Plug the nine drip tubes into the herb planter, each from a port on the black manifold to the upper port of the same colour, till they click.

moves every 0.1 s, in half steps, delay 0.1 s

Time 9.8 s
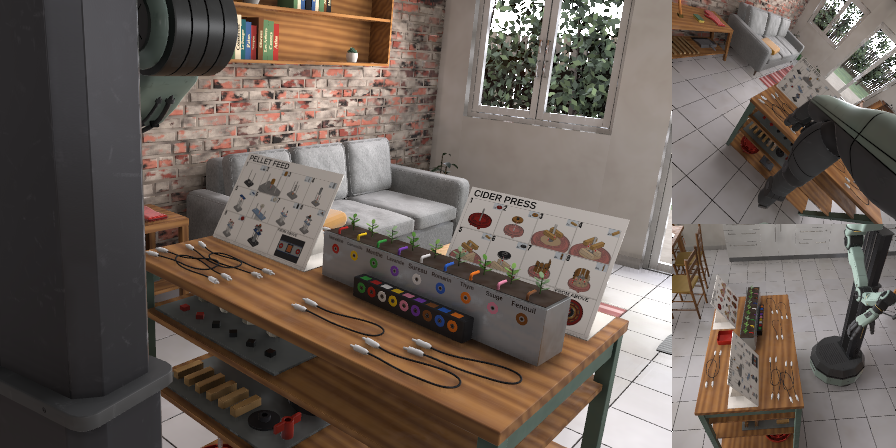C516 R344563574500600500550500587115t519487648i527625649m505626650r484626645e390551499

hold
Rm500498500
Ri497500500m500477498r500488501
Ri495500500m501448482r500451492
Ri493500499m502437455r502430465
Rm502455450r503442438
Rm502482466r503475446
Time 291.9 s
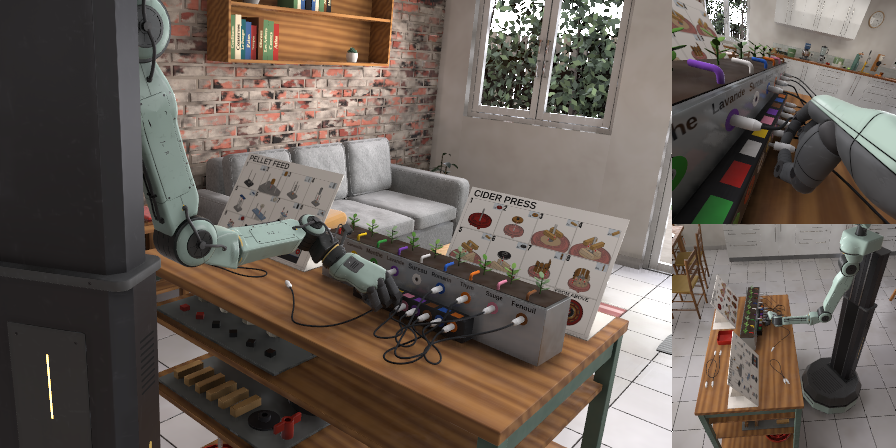C516 R542647592548587512562476425000t520542628i525567630m508554575r486552567e434594543

Ri504482489
hold
R503502506501504501500
R509500511501512501500
R513500518499516501500
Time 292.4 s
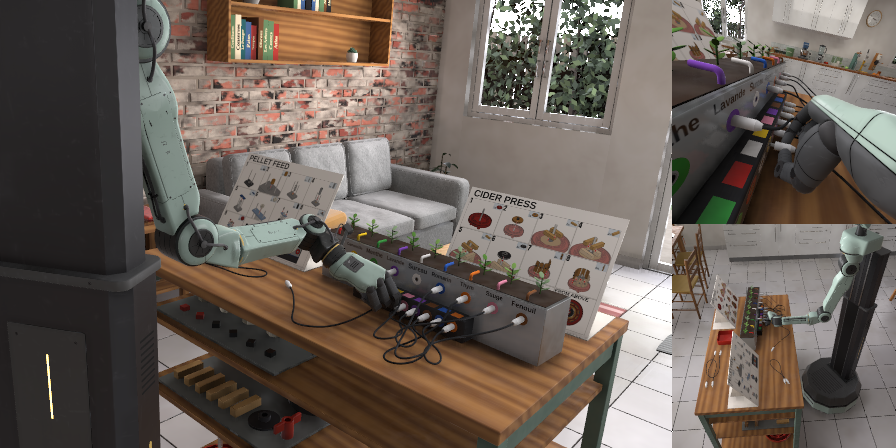C516 R542647592549587510558477422000t520542628i525567630m508554575r486552567e436593545

R515500519499514501500
R515500517501510501500
R513500515
R513500515
hold
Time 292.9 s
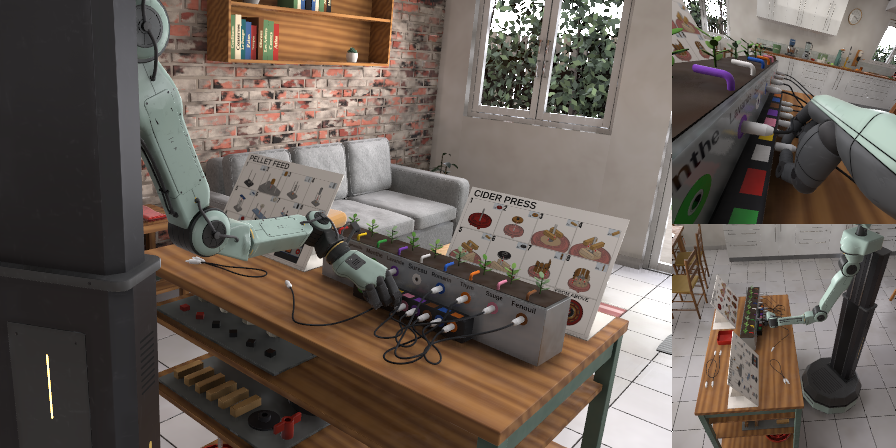C516 R544647594549587506551477417000t518542628i525567630m508554575r486552567e440591551

R507500507500494500500
R500502500500488500500
R497502494499486501500
hold
R497502497
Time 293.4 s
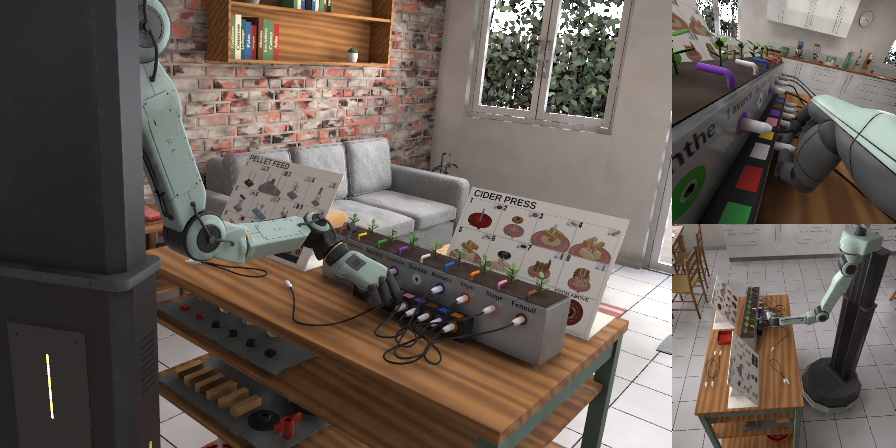C516 R544647593549587509557476422000t520542628i525567630m508554575r486552567e437593547

hold
hold
Rt504519490i503484490m500500501r500499501
Rt503509495i501493495m500499506r500498505
R500502497t502497500i499506499m500499510r500499507
Rt502492502i498511500m499501509r500498509
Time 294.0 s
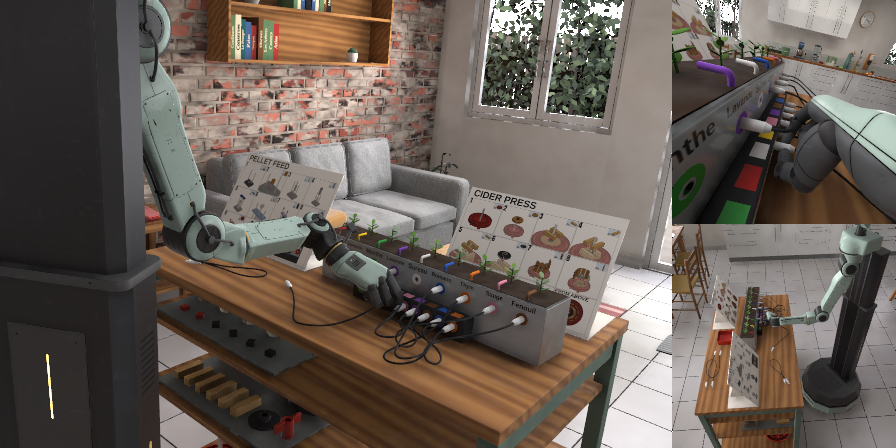C516 R544647593549587509558476422000t521541628i525567630m508553579r487551570e438593547

Rt502492502i499512501m499501505r500498508
Rt501495500i499510502m500500503
Rt500499499i499507501m500500502
Rm500499503
hold
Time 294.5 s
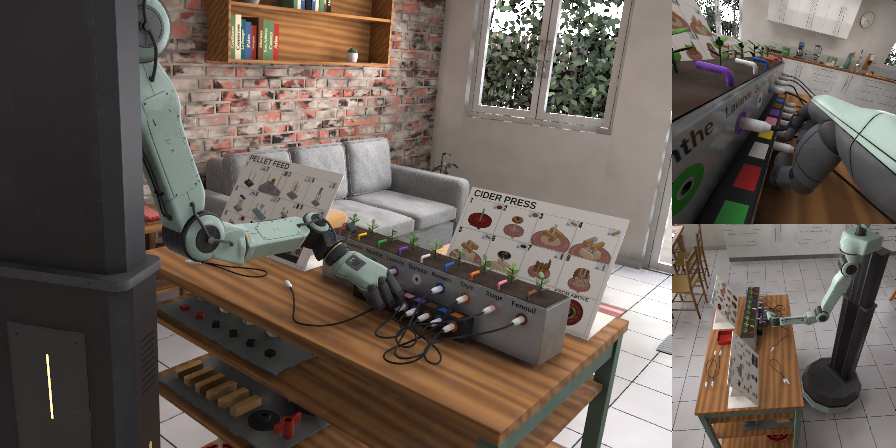C516 R543647593549587509558476422013t522534629i524580630m508553589r487549580e437593547

Ri499503502
R496496499i499502502
R485484505
R469476515i499500501
R450478532
R435482548i500498500
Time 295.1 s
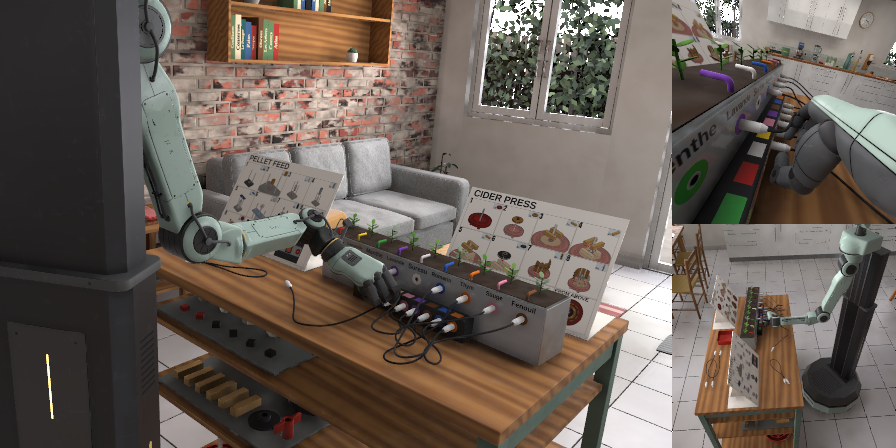C516 R538643595548587509558476422014t522534629i523582632m508553590r487549580e434594546

R426484557i500498499
R428472553501496501500i500497499
R434448534502488504500
R442440520500474508500
R451458517499460510500i500499499
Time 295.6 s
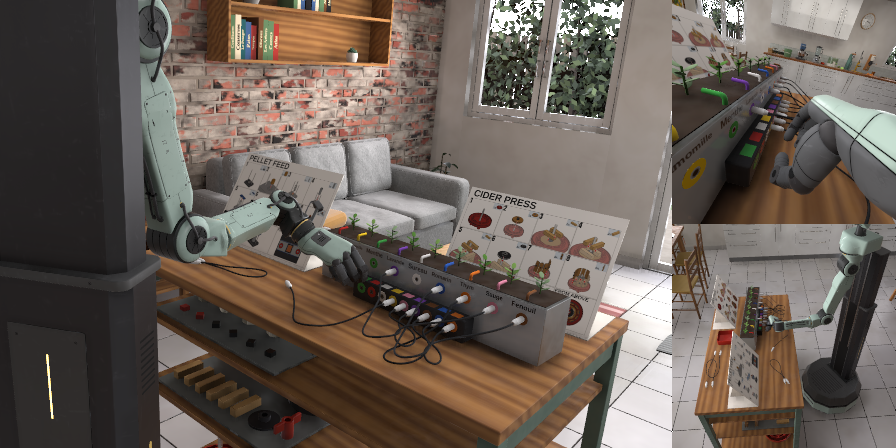C516 R519634607546588513563478426013t522534629i523579631m508553590r487549580e427595544

R452484521499452510500
R447506524499450513500
R445518525499450513500
R444522527497450514500
R444524527497450514500
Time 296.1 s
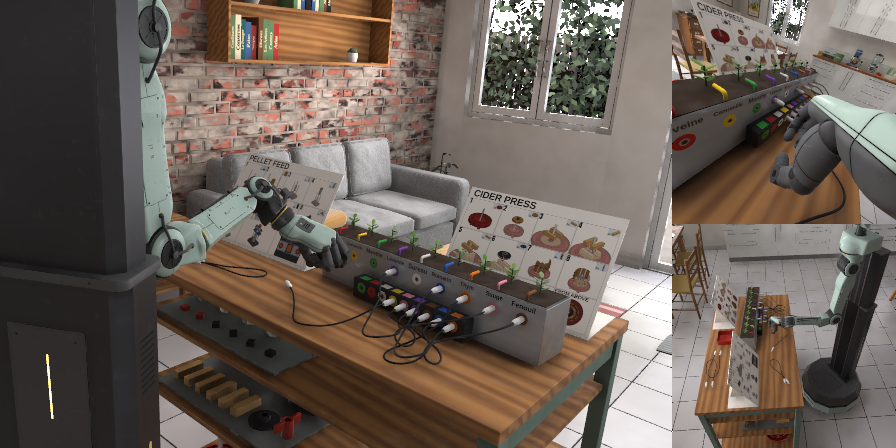C516 R503633614526592528591485462012t522534629i523578630m508553590r487549580e419598529

R444522527496450513500
R447524527493450513500
R448524528492452511500
R454520525493458510500
R462516519495464509500
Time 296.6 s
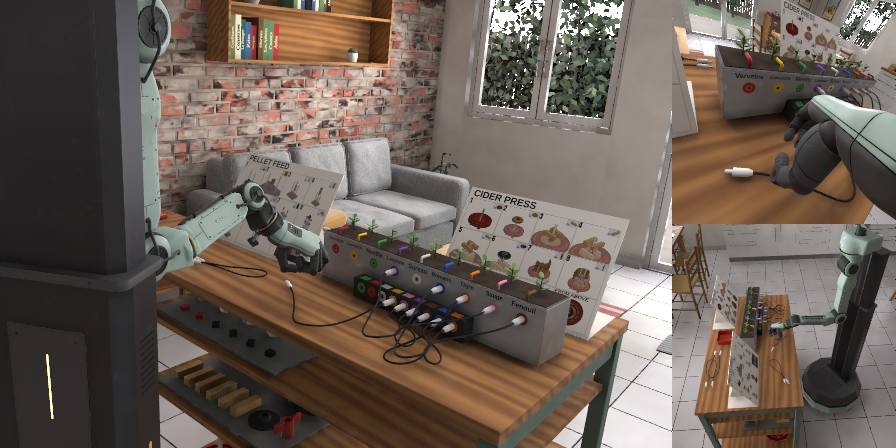C516 R487639621502596527600495507012t522534629i523578630m508553590r487549580e416598524

R472512515494472506500
R482508510496482504500
R492504506
R497502503501496501500
R499502501500498500500
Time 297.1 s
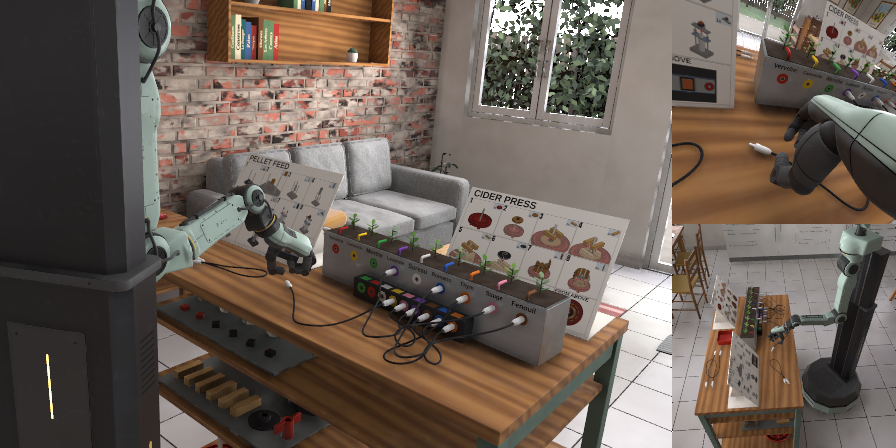C516 R481642624494597524597500526012t522534629i523578630m508553590r487549580e416598524

hold
hold
R500508508
R499518518
R498528528
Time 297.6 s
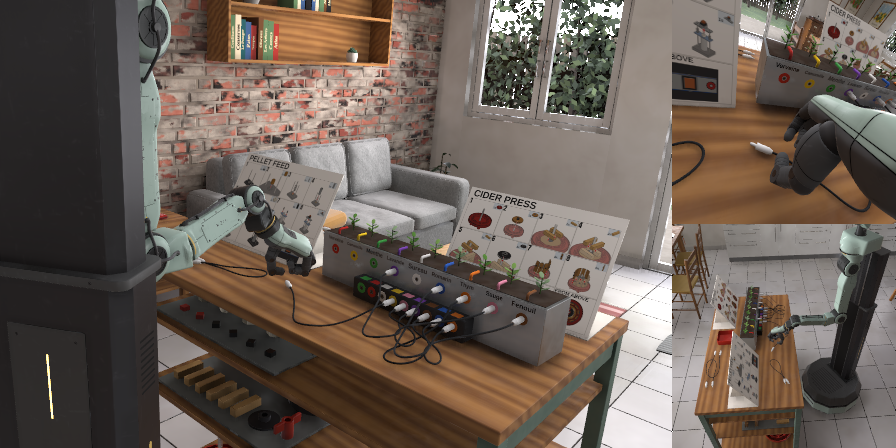C516 R481643625494597523597500526012t522534629i523578630m508553590r487549580e416598525

R496534533
R496536524
R499536510
R500528503500500500500
R500520500
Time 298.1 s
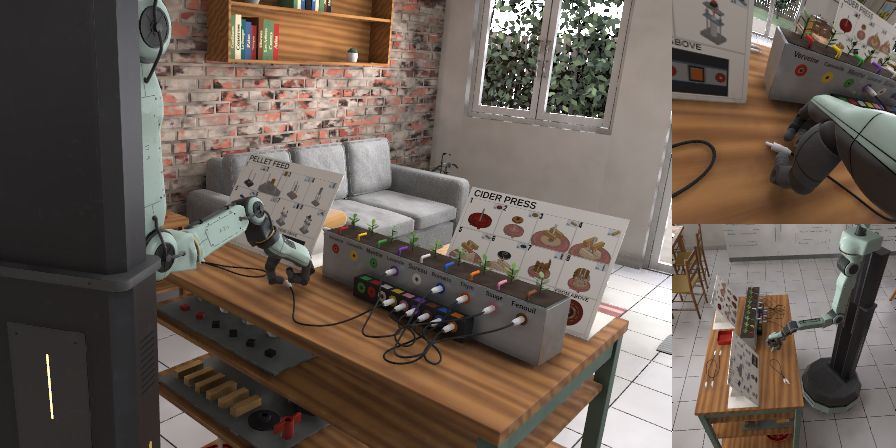C516 R481653631494597523597500526012t522534629i523578630m508553590r487549580e418598529

R500510500
R499504499
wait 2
Rt500501500i500499500
Rt500504500i501495500
hold
Ri500496501
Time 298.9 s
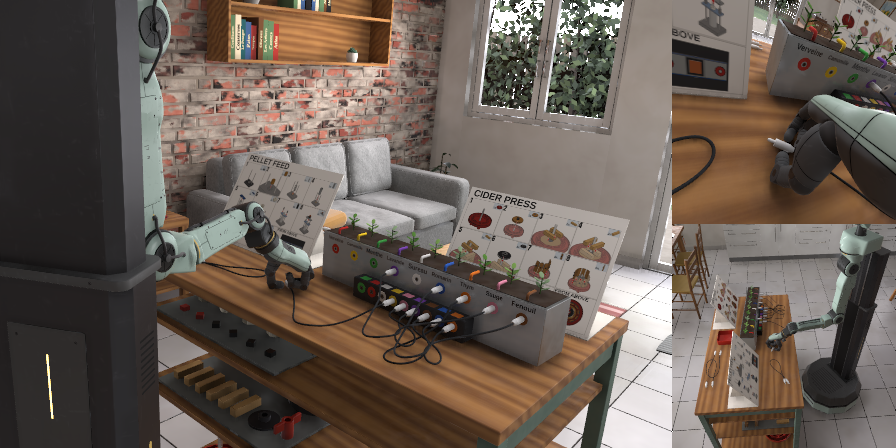C516 R480655631494597523597500526008t523537628i524575630m508553590r487549580e418598529

Rt499502501i500496501
Ri500495500
Rt500502500i501495500
Rt500503500i501495500
R500504500t500501499i500497498
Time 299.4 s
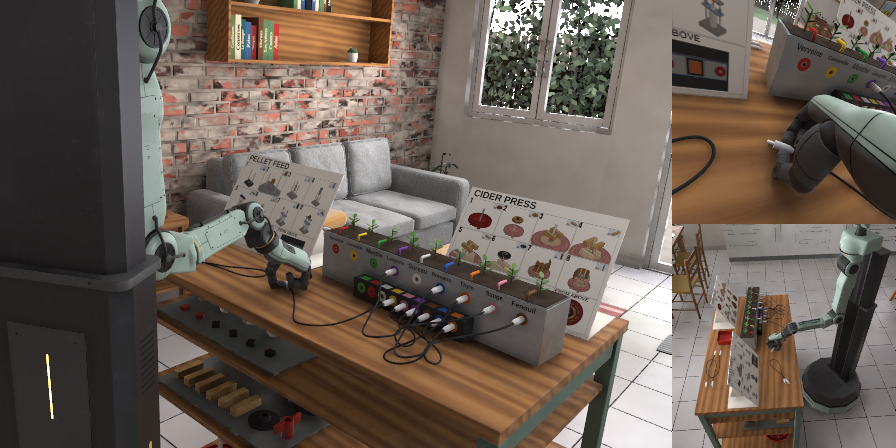C516 R480654631494597523597500526002t522540628i525569631m508553590r487549580e418598529

Rt501509496i502491495m500500497r500500497
Rt502516492i503485491m500500496r500500496
Rt502518491i503484490m500500496
Rt502519491i503483490m500500496r500500497
Rm500500496r500500497
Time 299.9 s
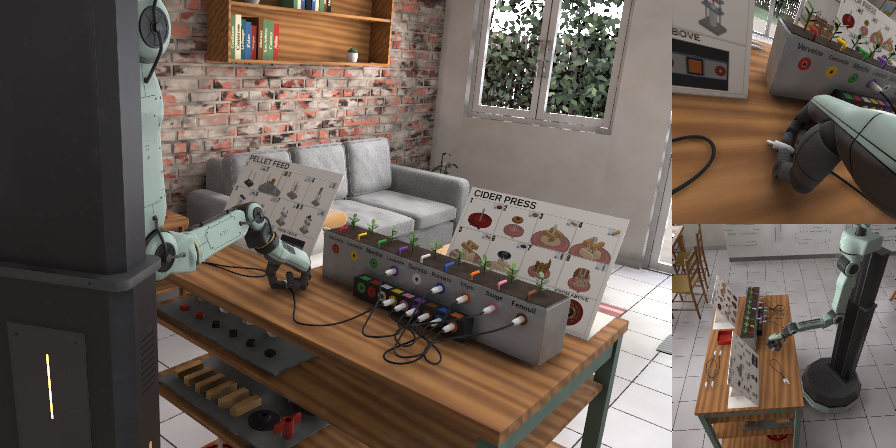C516 R480655631494597523597500526000t523541627i526567630m508553585r487549576e418598529

Rm500500496r500500497
Rm500500496r500501497
Rm500500496r500501497
R500500500
R501484499m500501497r500501497
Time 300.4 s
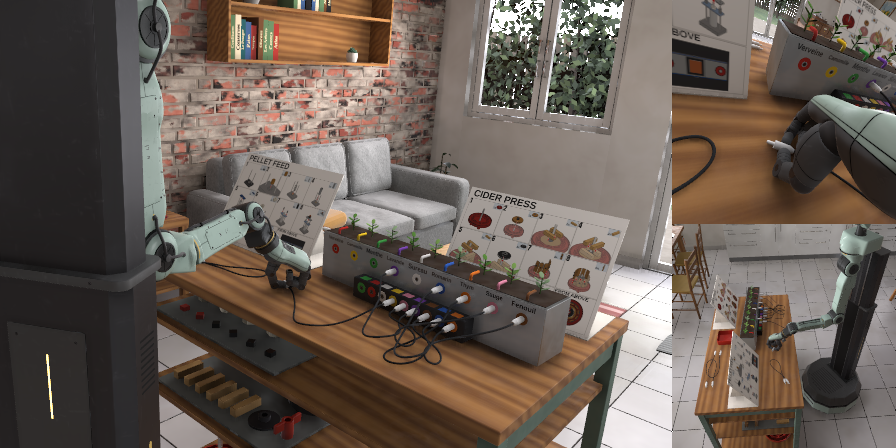C516 R480655631494597523597500526000t522542628i525567630m508553579r487550571e418598529

R504466498500504500500t502517492i503485491r500501497
R518454501500518497500t502512494i502488494m500501497r500501497
R534452499500534494500t502509496i502492496r500501498
R544458498501546493500t502511495i502490495r500501499
R551460496501552493500t502513494i502488493
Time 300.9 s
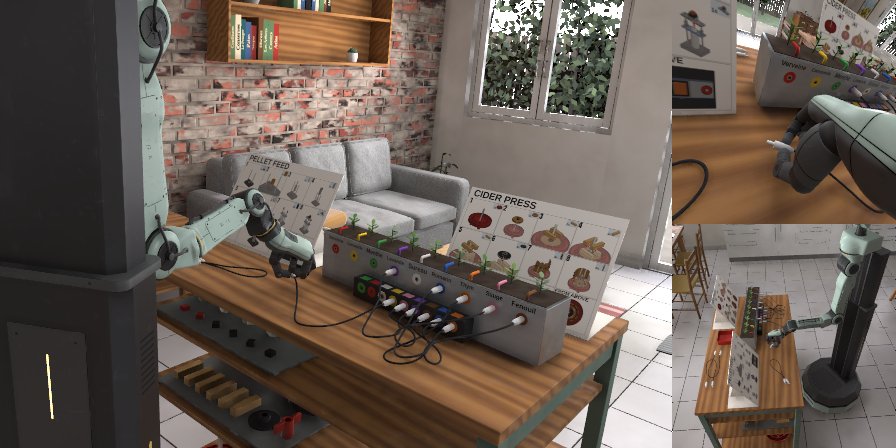C516 R486644631501597524600497508000t522542628i525567631m508554575r486551567e420597534

R552462495500552492500t502515493i502486492m500500501
R554462493497552492500t502517491i503484490
R552462492497554492500t503518490i504483489
R552462492497554492500i501483489
R554462493494554492500
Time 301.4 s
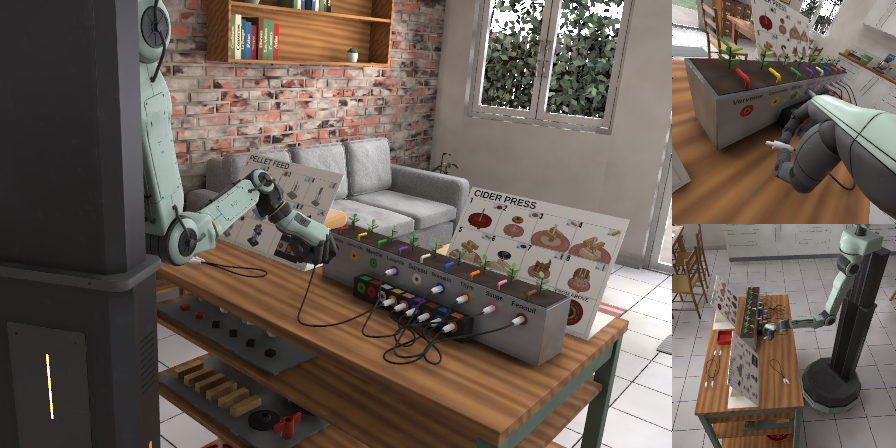C516 R501634629519596519591490459000t522542628i525567630m508554576r486552567e427594550

R554462493494552492500
R549472495494548494500
R544486498494542494500
R530508504496524496500
R514526505499508499500
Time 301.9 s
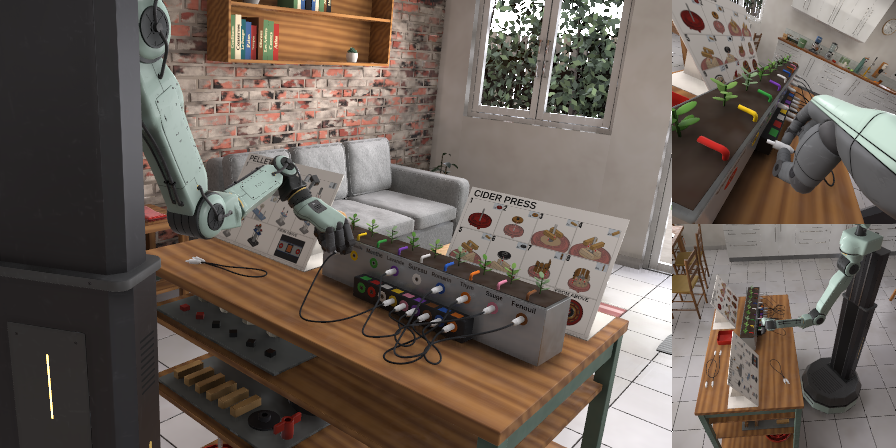C516 R515628627530595505564483425000t522542628i525567630m508554576r486552567e437585568

R507524504
R504512504
R503506503t503516492i503485491
Rt502512494i502488494m500500499r500501500
Rt502508496i501492496r500501499
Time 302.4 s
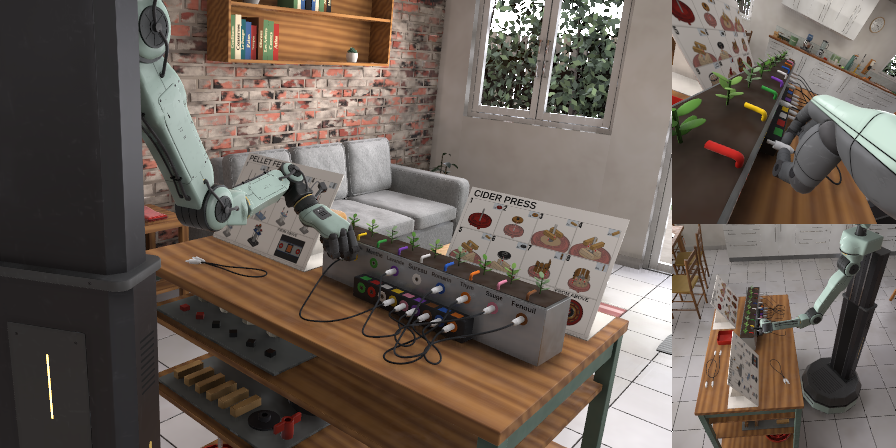C516 R516632628530595504563483424000t522542628i525567630m508554576r486552567e438584569

hold
Rr500499500
Rm500500501
R500500503499500501500
R504500504496502504500
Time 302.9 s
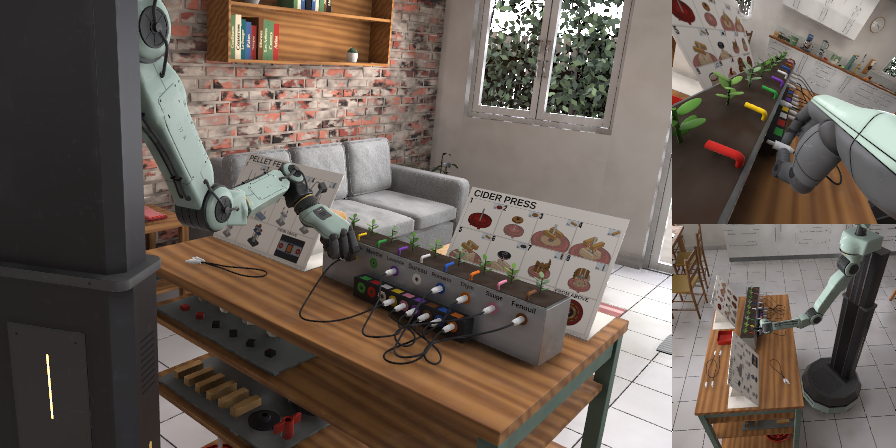C516 R516632628530595504563483424000t523541628i525567631m508554575r486552566e438584570

R507500507493504507500
R509500508
R509500508
hold
R503498503500500500500r500500501
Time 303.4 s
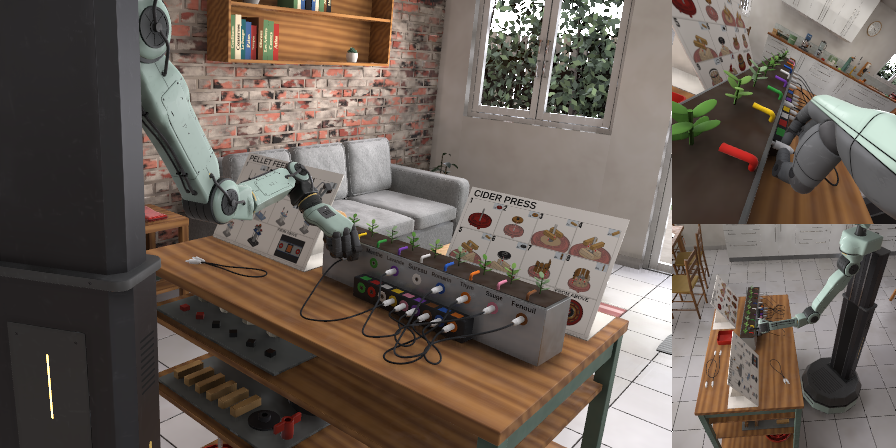C516 R518633630527596500562482424000t523541628i525567631m508554576r486551566e441581574

Rt502511495i502489494
Rt502509496i502491495
R503500503t502512495i502489494
R506498508500508500500t502514493i503487492
R512498514500516500500t502516493i503485491
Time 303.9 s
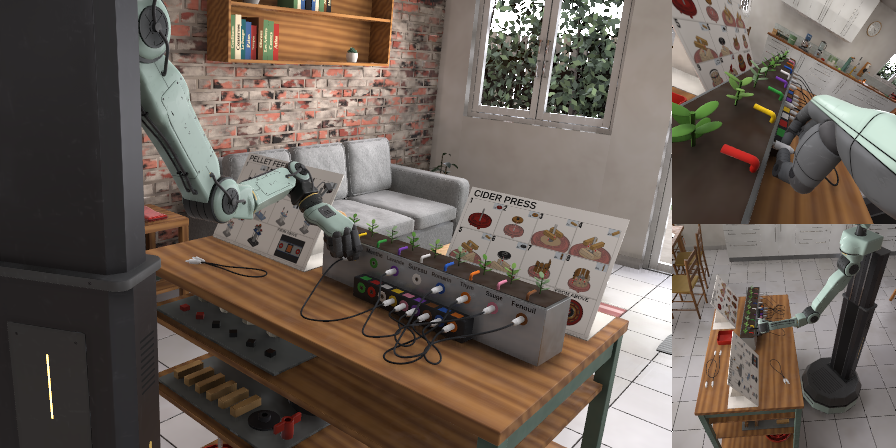C516 R518632630527596499562482423000t522542628i525567631m508554576r486551567e442580575

R516498518500516500500t503517491i502483489
R513498518500512500500t505518490i501483489
R513498515
R513498512501502501500
hold
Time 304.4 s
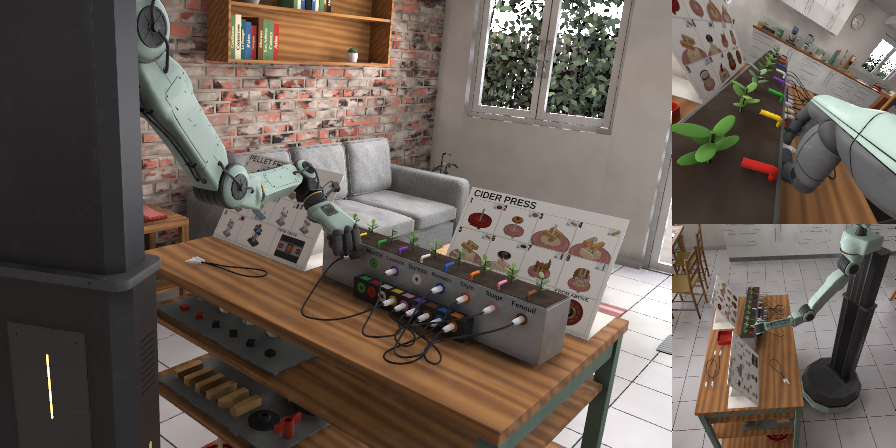C516 R520632632527596496553482417000t519542628i525567630m508554576r486551567e446574582

hold
R501500499500492500500
R497500492500486500500
R497500492500490500500
hold
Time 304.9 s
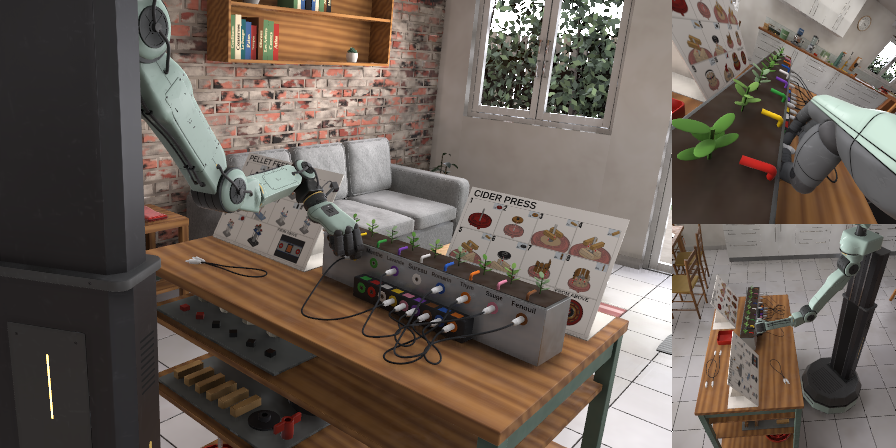C516 R520632632526596499559483421000t521542628i525567630m508554576r486551567e443578578

hold
R496500496t504514493i503487492
Rt501505498i501495498
Rt500499500i500500501
R498500496i500501500
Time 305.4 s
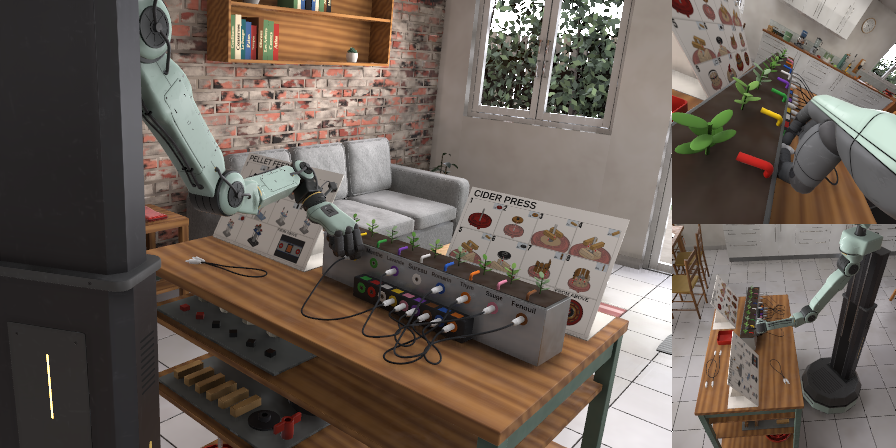C516 R519632632527596499559483421000t522541628i525567631m508554576r486551567e443578578

hold
Rt500500499i500501499
R499500499t500497499i500503499
Rt500493500i499509499m500499504r500499503
Rt500491502i499510500m500498508r500499506
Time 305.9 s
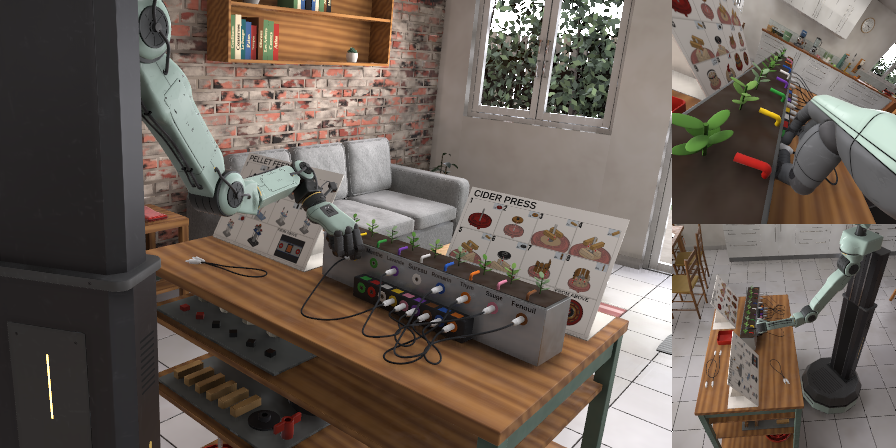C516 R519632631526596498559483421005t522538628i525570630m508554576r486551567e443578577

Rt500496501i499506500m500498509r500499506
Rt500501500m500500507r500499507
Rm500500506r500499506
R500496500r500499505
R494482500
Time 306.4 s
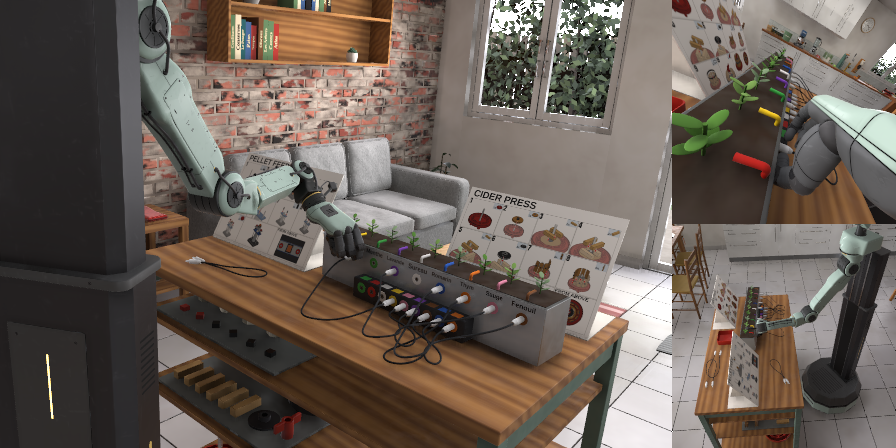C516 R519632631527596498559483421012t522534628i523578630m508552588r487549578e443578577

R486468500500498500500r500499501
R465464505500486500500
R444472510500472500500
R428488517503458500500
R421504522504450501500
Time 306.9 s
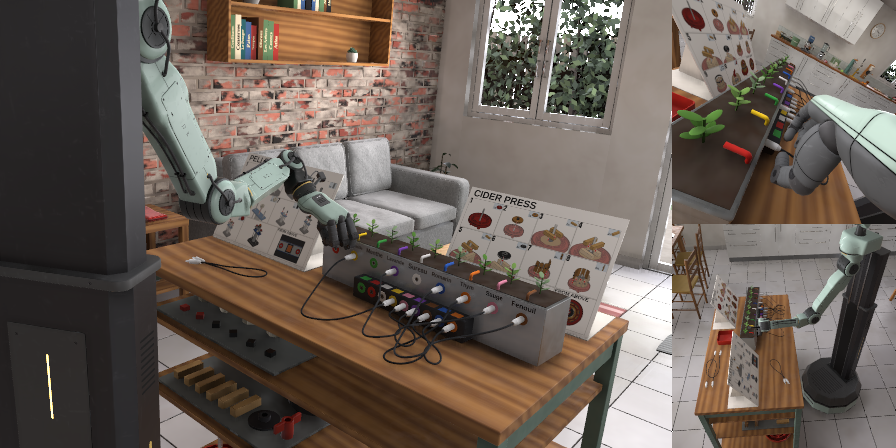C516 R510625633526596503570483431011t522535628i523578630m508552589r487548580e434585569

R420512523504446501500
R420514526504446501500
R419516527506446503500
R417518526504446504500
R417518526504446504500
